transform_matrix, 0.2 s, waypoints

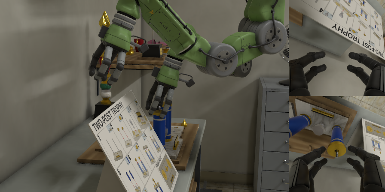R 411 183 942, 33 11 -94, -34 94 0, 57, tips 18 -36 147, 18 36 147, -18 35 147, -18 -35 147. L 507 471 1084, 35 19 -92, -49 87 -1, 54, tips 18 35 134, 18 -35 134, -18 -34 134, -18 35 134. Base. Camera 157 1587 1270, 20 -96 -19, -98 -20 0
right matrix: -0.884 -0.336 0.325 0.411 -0.316 0.942 0.113 0.183 -0.344 -0.003 -0.939 0.942; gripper: 0.057; thumb: 0.018 -0.036 0.147; index: 0.018 0.036 0.147; middle: -0.018 0.035 0.147; ring: -0.018 -0.035 0.147
left matrix: -0.794 -0.495 0.352 0.507 -0.455 0.869 0.195 0.471 -0.402 -0.006 -0.915 1.084; gripper: 0.054; thumb: 0.018 0.035 0.134; index: 0.018 -0.035 0.134; middle: -0.018 -0.034 0.134; ring: -0.018 0.035 0.134
base: 0.000 0.000 0.000

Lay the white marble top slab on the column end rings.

right matrix: -0.884 -0.336 0.325 0.409 -0.316 0.942 0.113 0.182 -0.344 -0.003 -0.939 0.947; thumb: 0.018 -0.039 0.147; index: 0.018 0.039 0.147; middle: -0.018 0.038 0.147; ring: -0.018 -0.038 0.147
left matrix: -0.794 -0.495 0.352 0.507 -0.455 0.869 0.194 0.471 -0.402 -0.006 -0.916 1.084; middle: -0.018 -0.034 0.133; ring: -0.018 0.034 0.134
